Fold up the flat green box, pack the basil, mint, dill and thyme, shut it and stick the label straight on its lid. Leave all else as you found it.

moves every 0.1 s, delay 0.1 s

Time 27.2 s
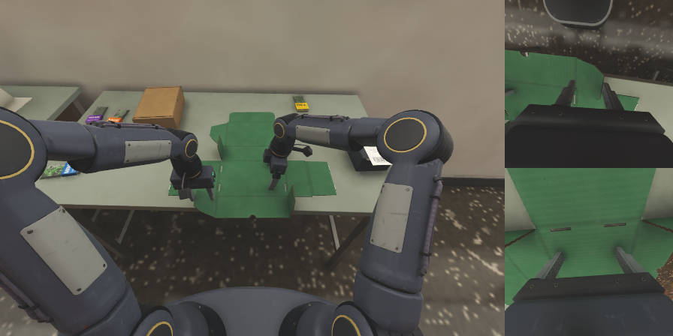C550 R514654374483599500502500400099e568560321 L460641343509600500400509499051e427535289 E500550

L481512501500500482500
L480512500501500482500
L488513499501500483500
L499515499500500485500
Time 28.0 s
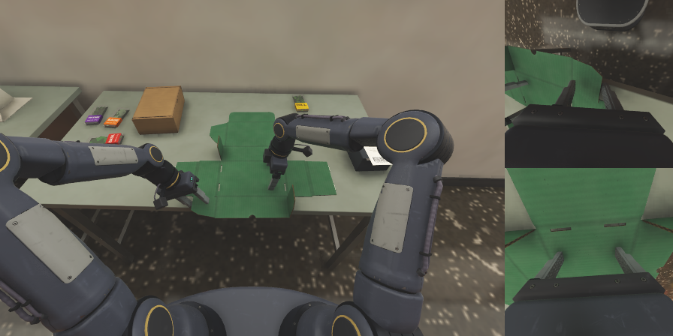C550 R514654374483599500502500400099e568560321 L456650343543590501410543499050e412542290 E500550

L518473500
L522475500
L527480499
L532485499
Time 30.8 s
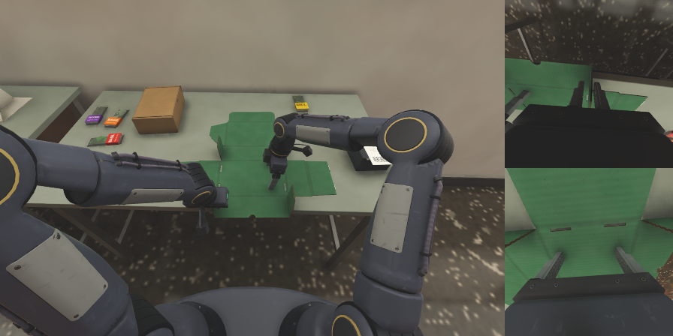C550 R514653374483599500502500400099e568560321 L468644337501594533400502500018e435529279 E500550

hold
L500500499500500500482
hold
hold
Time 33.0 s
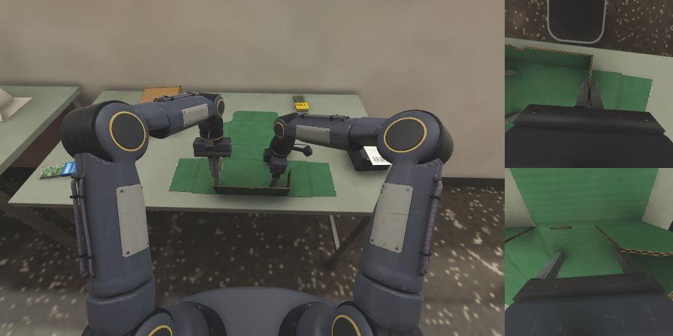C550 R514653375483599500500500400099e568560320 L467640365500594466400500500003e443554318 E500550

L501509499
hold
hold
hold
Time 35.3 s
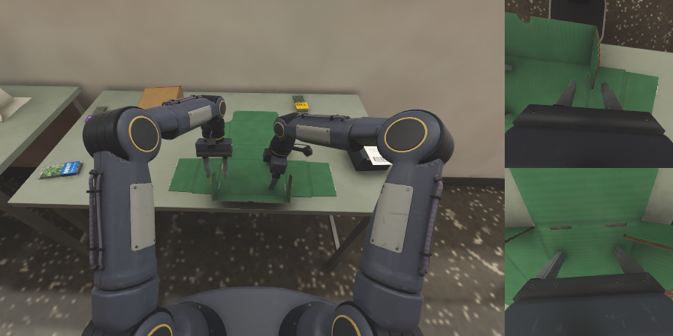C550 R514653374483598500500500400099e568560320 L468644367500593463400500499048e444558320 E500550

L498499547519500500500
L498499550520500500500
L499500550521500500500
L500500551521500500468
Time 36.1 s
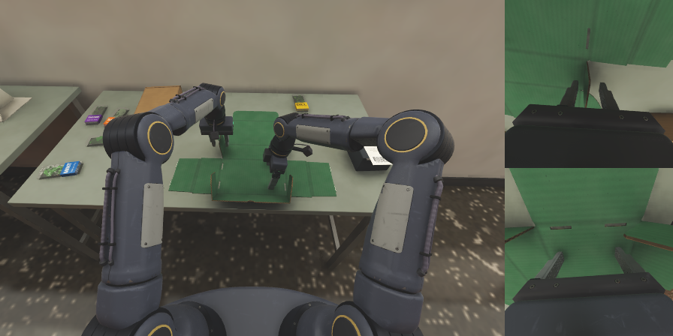C550 R514653374483598500500500400099e568560320 L467644407500598517400500499033e447563324 E500550

hold
L500500499501500500484
hold
hold
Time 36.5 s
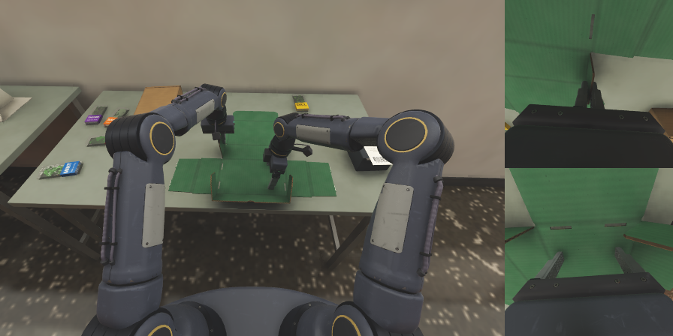C550 R513653374482598500501500400099e568560320 L468644409501598521400501500003e448564325 E500550

L496500501
L496500501500498501500
hold
hold
L496492491499498501506
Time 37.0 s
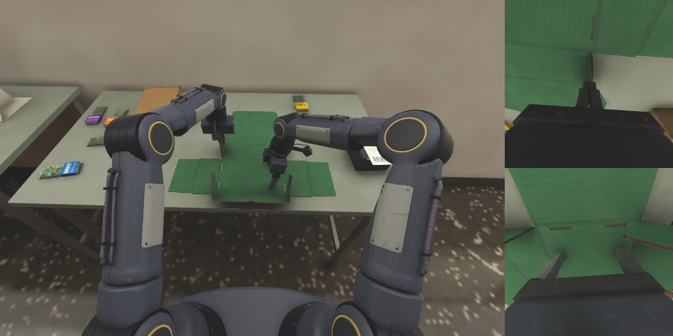C550 R513653374482598500501500400099e568560320 L468644409501598521400501501002e447563325 E500550

L496484480498498501500
L498479470497499501500
L503483464495500500500
L505490462494501499506
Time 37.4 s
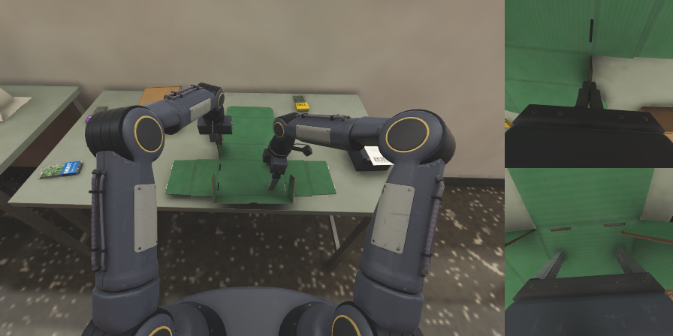C550 R514653374483598500503500400100e568559320 L466639402499598521400499498003e446556320 E500550

L504495462495502499500
L504501463495501499500
L504507463495501499500
R503511500500503500500 L504514464495502499500
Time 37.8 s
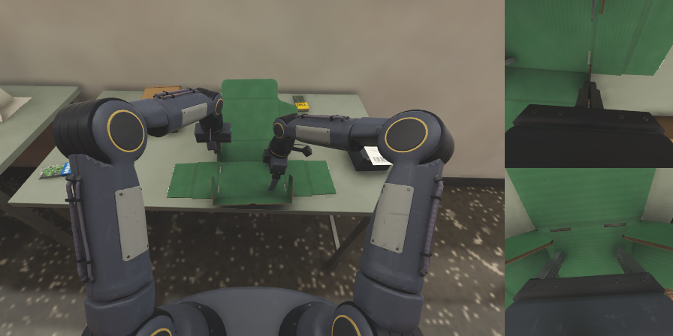C550 R513653374483598499504500400100e568560320 L467638388499599517400500497003e444548312 E500550

L504519468495502499500
L504520477
R503508500500503500496 L504517487496501500500
R504490498500503498500 L503511493
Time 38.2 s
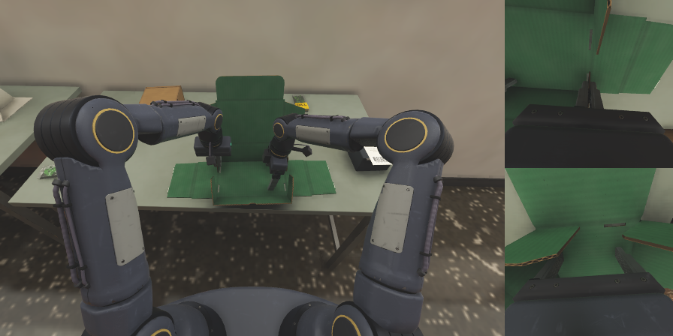C550 R513653374482598499504500400100e568560321 L467644379499599514400500498003e443545309 E500550

R506470496500503495500 L503507497
R505453489501502494500
R507451480500500493500
R510462470500500494496
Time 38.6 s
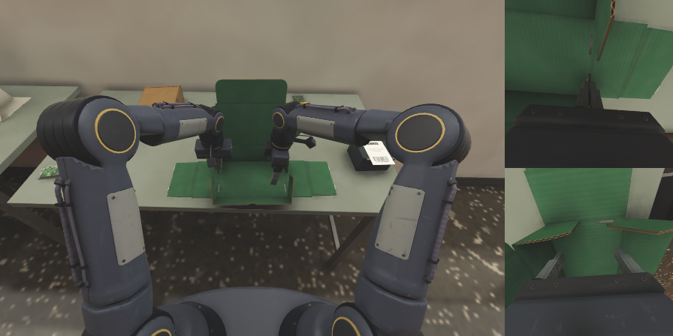C550 R516640370489599500501500400096e567553315 L467645378500599513400500498003e443545308 E500550

R515472464500500494500
R527481466500500494496
R535489475499499494500
R526496487499500496496
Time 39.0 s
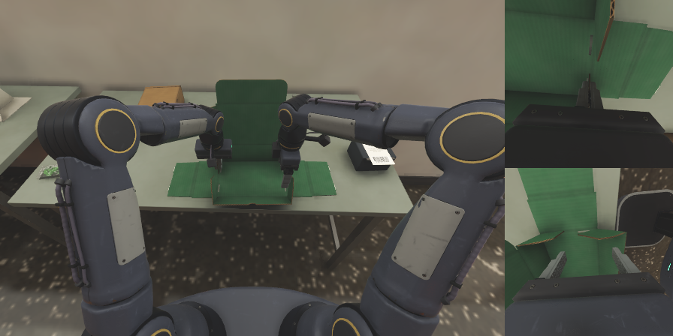C550 R524630358498600501501501400088e570543302 L467645378500599513400500498003e443545309 E500550

R511499495
hold
hold
R498506502 L500503498499501500490
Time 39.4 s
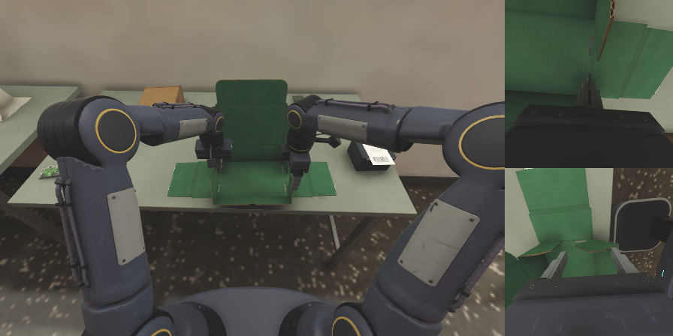C550 R529629356500600500501500400084e573540298 L467645378500599513400500498003e443545309 E500550

R497511505
R498509514
R499503521
R500503525
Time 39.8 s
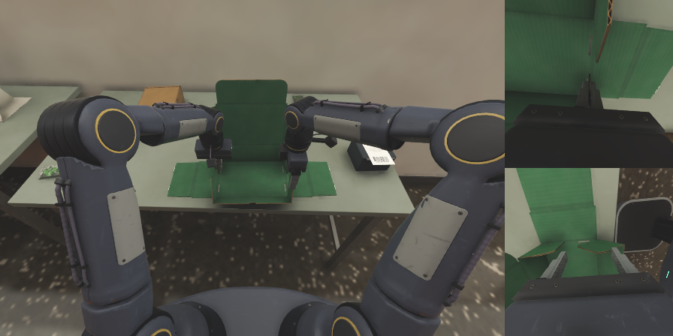C550 R528632360500600499501499400084e572542301 L467645378500599513400500499002e443545309 E500550

R500505525
R501508524
R501511521502501500474
R500515514
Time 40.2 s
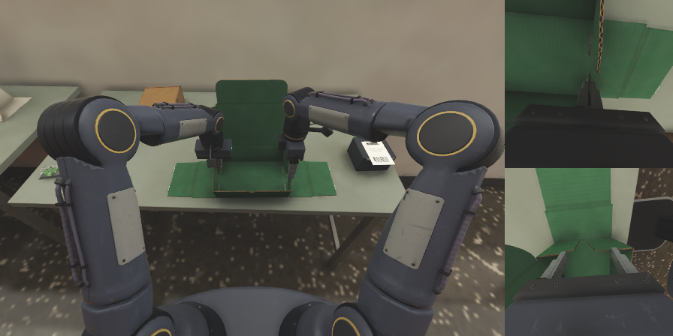C550 R528633370500600499501499400084e569547308 L467645378500599513400500499002e443545309 E500550

R500517507 L501502498499500500540
R500515501 L501502498499500500540
L501500498499500499540
L501499499498500499540
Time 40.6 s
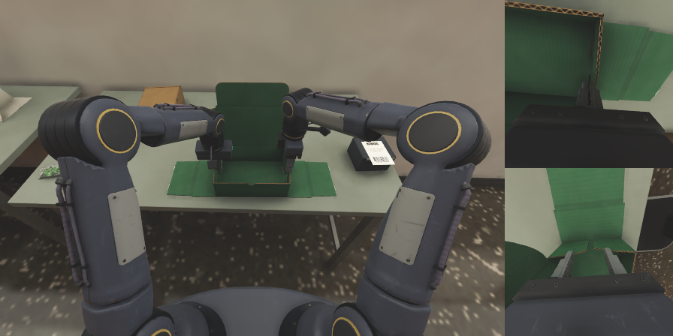C550 R528635374500600502500502400057e568549311 L468646378499599514400500499009e443545309 E500550

L500499499498500500534
hold
hold
hold
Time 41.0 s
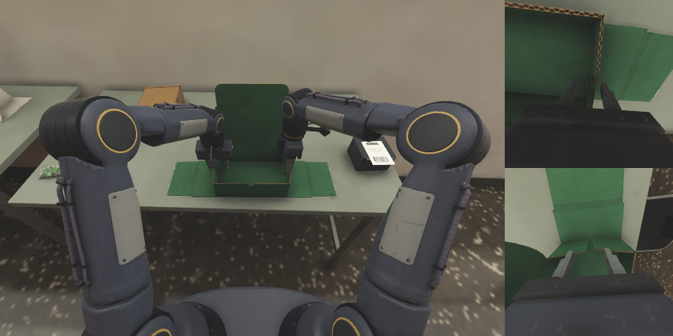C550 R528635374500600501500501400057e568550311 L468646378500599512400500499050e443546309 E500550

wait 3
L500498500
L499495500
L497479499
L492462498500500499500
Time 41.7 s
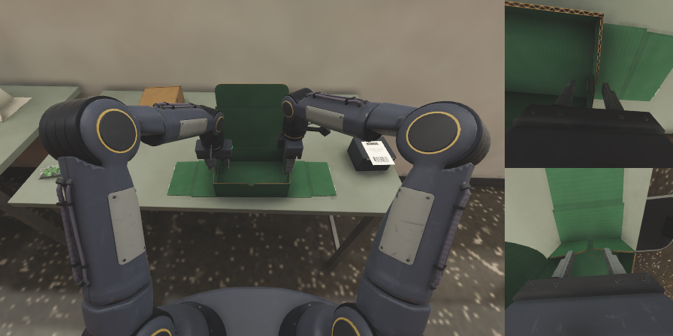C550 R528635374500600501500501400057e568550311 L467645378500599512400500499050e443545309 E500550

L484458496499500499500
L474465493498500498500
L465480489497501498500
L458494486496501497500
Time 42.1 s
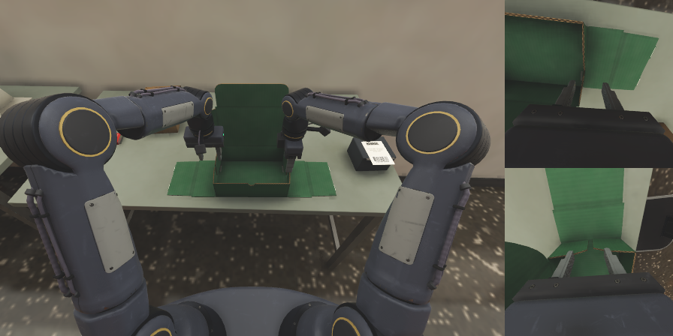C550 R528635374500600501500501400057e568550311 L461630376501599511400502499050e437540302 E500550

L455506488495500497500
L455512493495500497500
L457518498496501498500
L460523500496501498500
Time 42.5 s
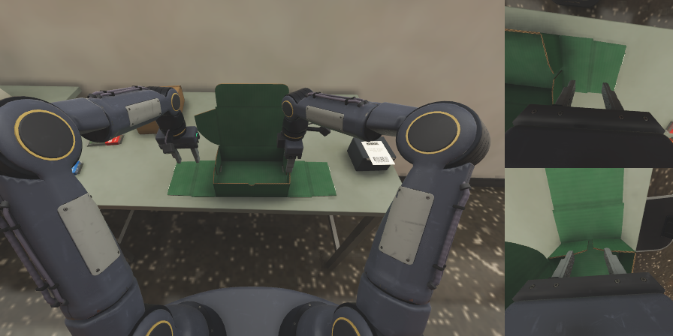C550 R528635374500600501500501400057e568550311 L443631372506600505400506499050e428540299 E500550

L471532501497500498500
L482537501
L493525500
L498509499
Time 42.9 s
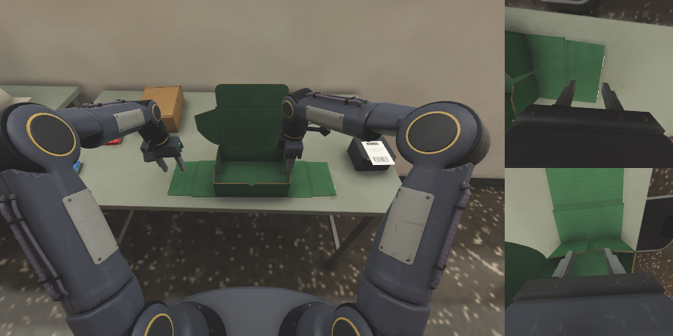C550 R528635374500600501500501400057e568550311 L430643372509600500400509499050e422546304 E500550

hold
L501499500
L501501500
L502511501
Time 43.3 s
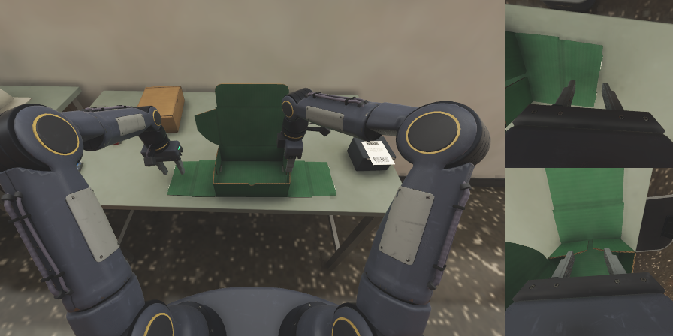C550 R528635374500600501500501400057e568550311 L429646372509600500400509499050e422547305 E500550

L503520502
L504519501
L504513500
L505505499
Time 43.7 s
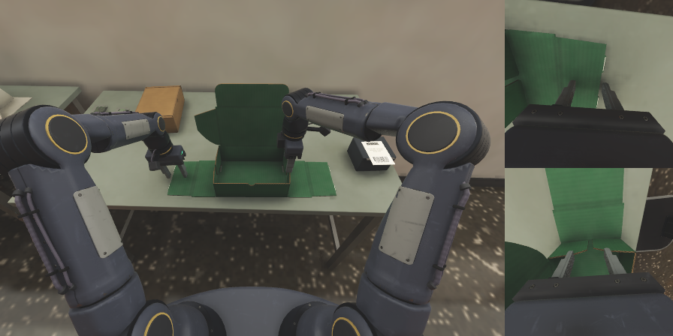C550 R528635374500600501500501400057e568550311 L430652373509600500400509499050e422550308 E500550

L507501499500501500500
L508500499
L506498500
L507492500
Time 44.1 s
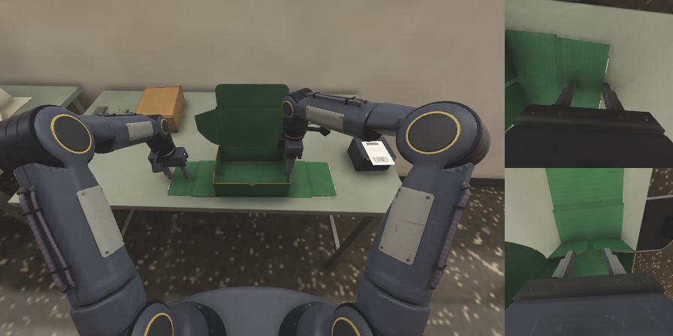C550 R528635374500600501500501400057e568550311 L431654373508600500400508500051e423550309 E500550

L508484500500500499500
L511476499
L516472499
L522470499
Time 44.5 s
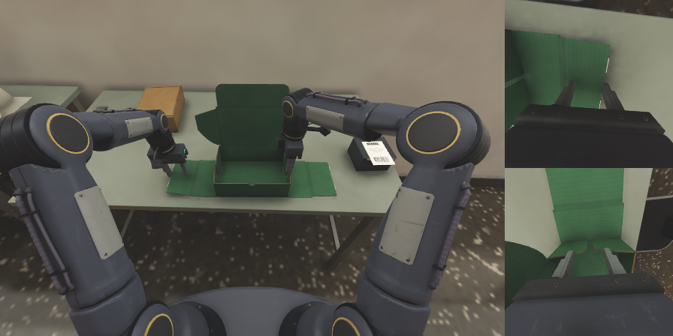C550 R528635374501600501500501400057e569550311 L432648373507600500400507499052e424548307 E500550

L525474499
L520484499
L512495499
hold
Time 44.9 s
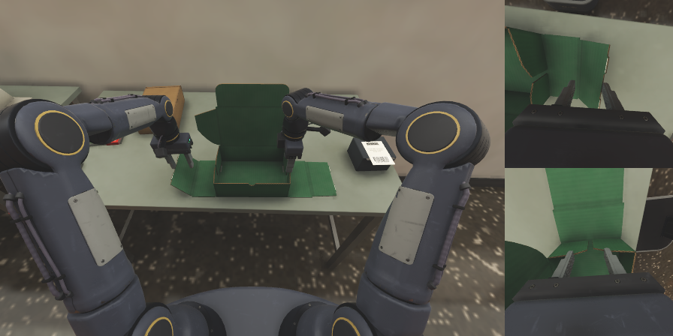C550 R528635374500600501500501400057e568550312 L438638373507600500400507499051e427544303 E500550

L505501500
hold
L502501500500500498460
L493499500500500497460
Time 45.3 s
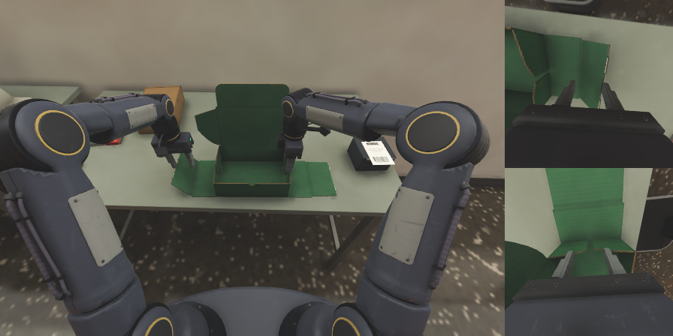C550 R528635374500600501500501400057e568550312 L439637373507600500400507499051e427544303 E500550

L481497500500500496460
L471497499500500496500
L466501499500500496460
L469508499500500495500
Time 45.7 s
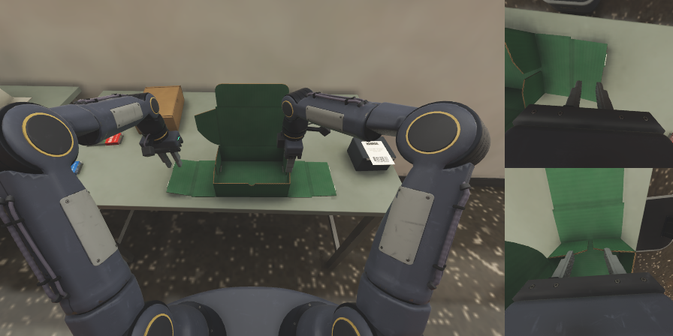C550 R528635374500600501500501400057e568550311 L430637373512599500401512499019e423545302 E500550

L471514500500500495500
L481521500500500495500
L491526500500500496500
L499528499
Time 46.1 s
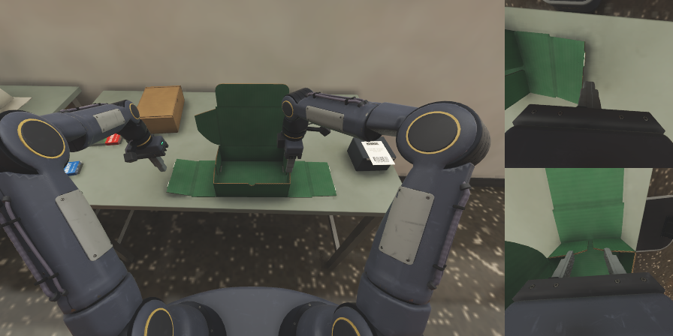C550 R528635374500600501500501400057e568550311 L420644373520598500402520499000e416549304 E500550

L504526499
L510516499
L512504499501500499500
L512492499500500492500
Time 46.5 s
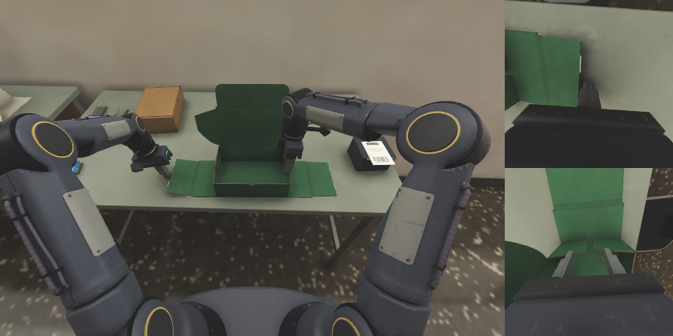C550 R528635374500600501500501400057e568550311 L422653373521598500402521500000e415553307 E500550

L510485500500500485500
L510478500500500481500
L514472500500500481500
L519469500500500482500
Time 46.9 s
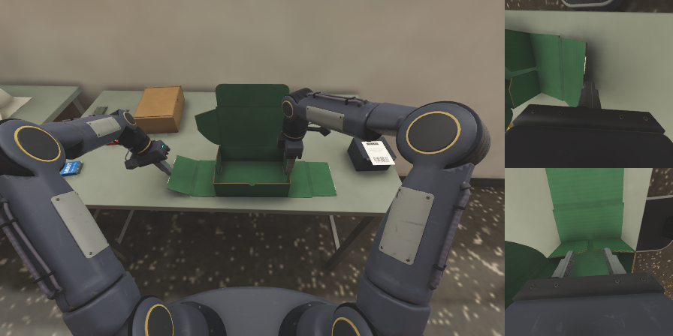C550 R528635374500600501500501400057e569550311 L426648373538593500407538499000e410554305 E500550

L523469499500500484520
L525472499
L526476499500500500540
L527479499500500510500
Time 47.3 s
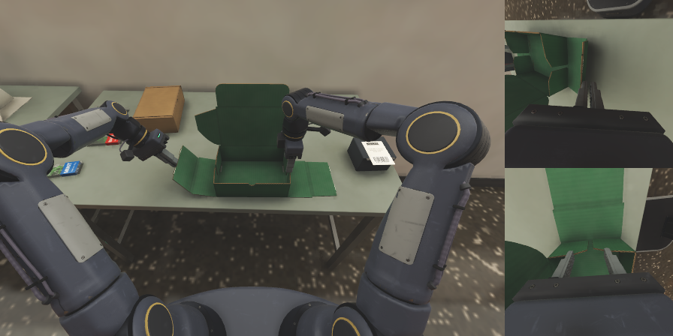C550 R528635374501600501500501400057e569550311 L435634373556583500417556500012e408553302 E500550

L527481499500500516540
L528484499500500519527
L528488499500500518527
L530493499500500512500
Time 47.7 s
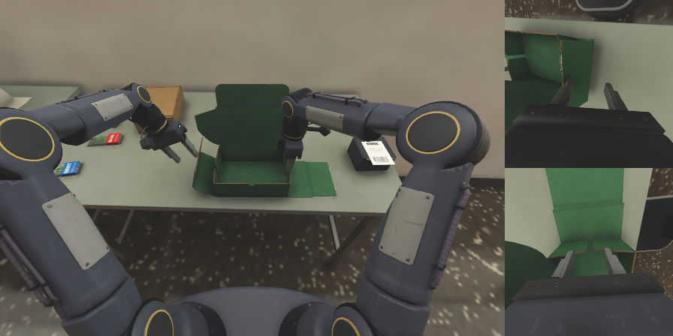C550 R528635374500600501500501400057e568550311 L445628373539592500408539499060e418545300 E500550

L531499499500500505511
L529505499500501499500
L527509500500501495500
L526515499500500494500
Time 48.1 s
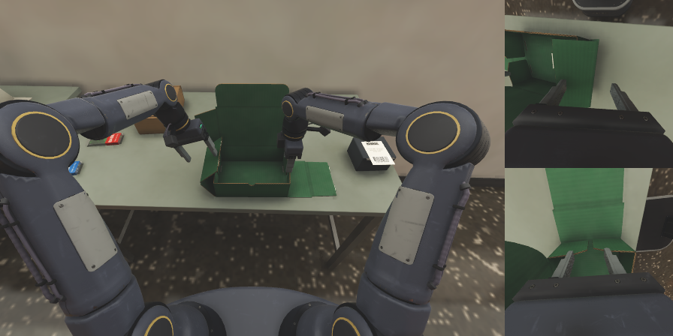C550 R528635374500600501500501400057e568550311 L457626373530595500405530500085e425543301 E500550

L524518499500500495493
L523515499501500497500
L522509500502499499487
L520506500504498502500
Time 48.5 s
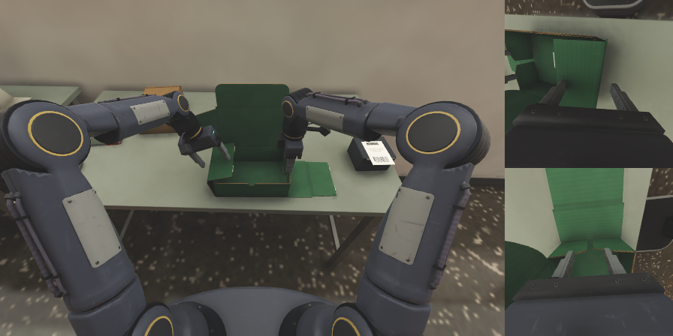C550 R528635374500600501500501400057e568550311 L469633373538593501407538500085e426545304 E500550

L517507501506498505486
L512511501507498510500
R501510497 L507514501507498514492
R501506497 L502517500507499516500
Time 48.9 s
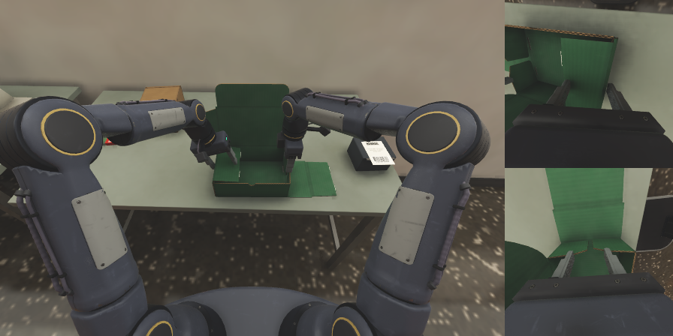C550 R528635374500600501500501400057e568550311 L474637374527596510404528499065e431544304 E500550

R501501497 L502520500507499516489
L499522501508499513500e523499503
L498522501509500510490e519500502
R500502498 L495521501510500507500
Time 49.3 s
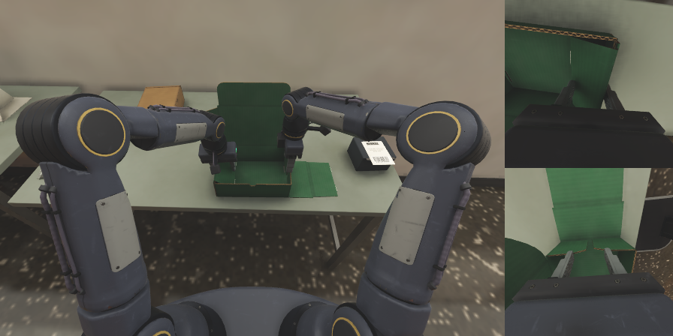C550 R528634373500600500500500400058e568550311 L473644374506598521400506500046e442541304 E500550

L496518500509500505500
L497510500506500502500
L498503499
hold
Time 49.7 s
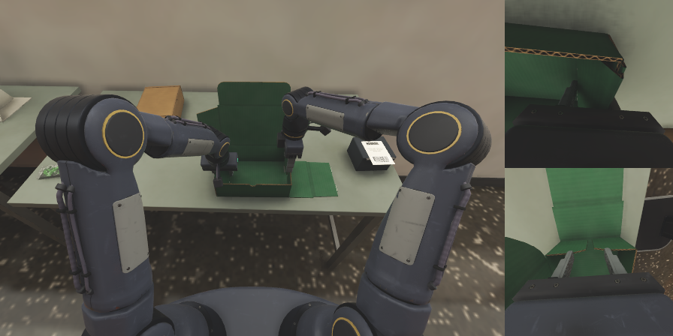C550 R528634373500600500500500400058e568549311 L472650374500595531400500500043e449541304 E500550

hold
L496500500502499500487
L493500500503500500475
L491499500503500500500
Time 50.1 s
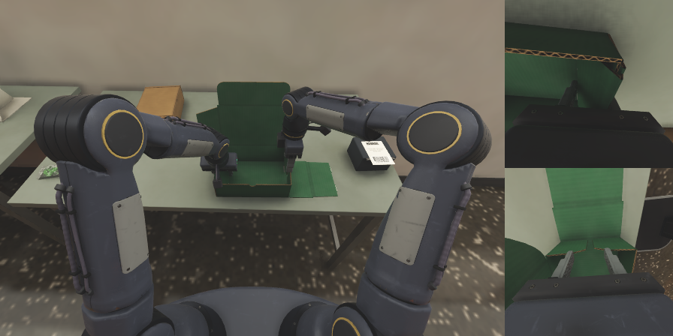C550 R528634373500600500500500400058e568549311 L471650374500595532400500500043e449541303 E500550

L490499500502500500465
L492499500
L494498500
hold
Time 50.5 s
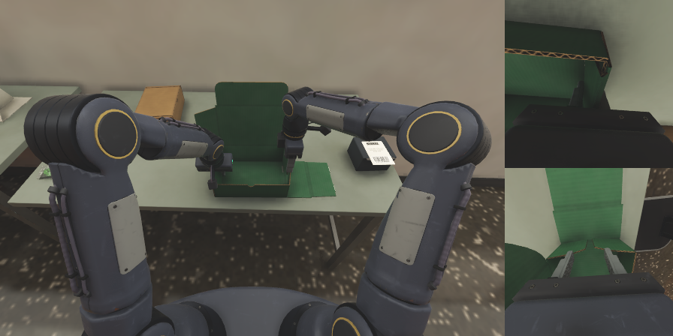C550 R528634373500600500500500400058e568549311 L468650375500594534400500500012e447540302 E500550

L500498499
hold
L500499499500500500497
L500501500
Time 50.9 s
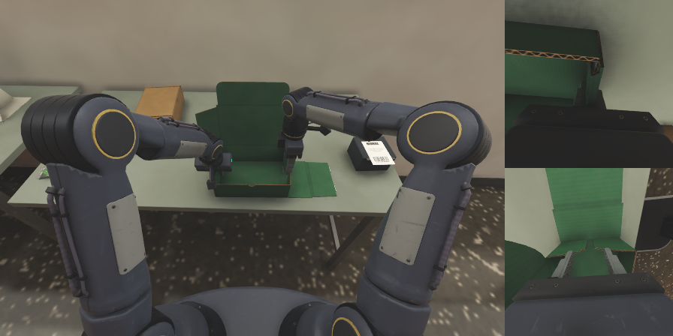C550 R528634373500600500500500400058e568549311 L468649375500594534400500500009e447540302 E500550

L501503500
L501507499
L501512499
L501517499
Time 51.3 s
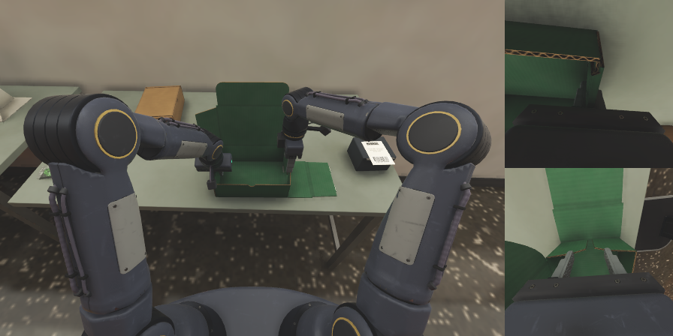C550 R528634373500600500500500400058e568549311 L468650375500594534400500500009e447540303 E500550

L501522499
L501523499
L501523498
hold
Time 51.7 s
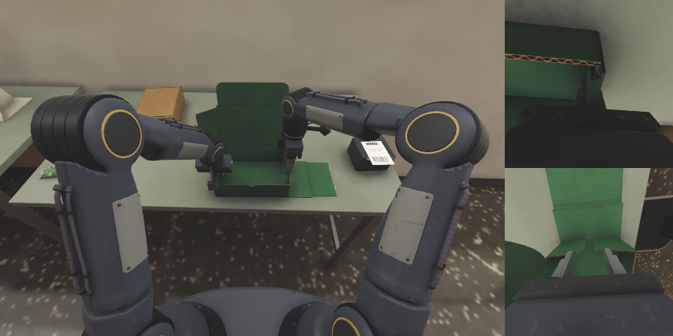C550 R528634374500600501500501400058e568550312 L467651376500594535400500500009e448541304 E500550

hold
L501520499500500500505
hold
hold
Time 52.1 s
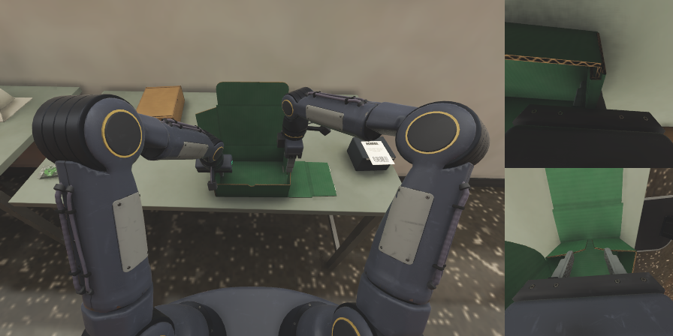C550 R528634374500600500500500400058e568550312 L467652376500594534400500500009e448541305 E500550

hold
hold
hold
hold
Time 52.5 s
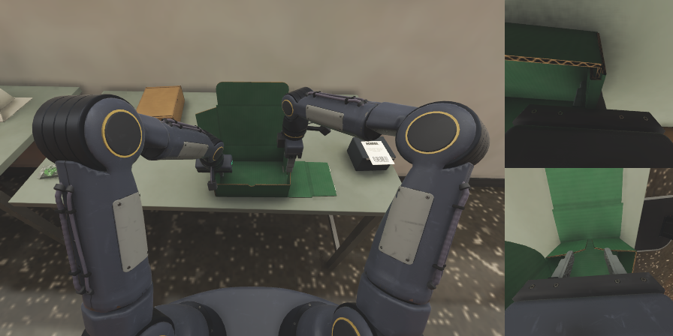C550 R528634374500600500500500400058e568550312 L467652376499594534400499500009e448541305 E500550

hold
hold
R508491499499506501500
R515480498499513501492
R517481499500518501500
